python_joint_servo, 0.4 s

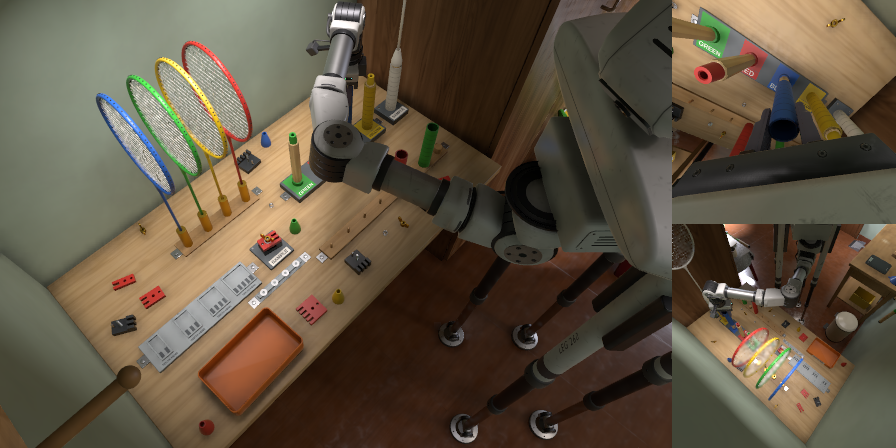R joints 17 97 89 83 83 92 79, 542 -496 207, 0 0 -100, 2 -100 0, 32. Torso joints 611. Base. Camera 574 429 1092, 0 -52 -85, -100 0 0
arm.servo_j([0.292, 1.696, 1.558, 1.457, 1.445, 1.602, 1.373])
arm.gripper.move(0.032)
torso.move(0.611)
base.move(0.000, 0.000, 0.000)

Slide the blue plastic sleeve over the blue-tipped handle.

arm.servo_j([0.289, 1.628, 1.622, 1.472, 1.507, 1.528, 1.365])
arm.gripper.move(0.026)
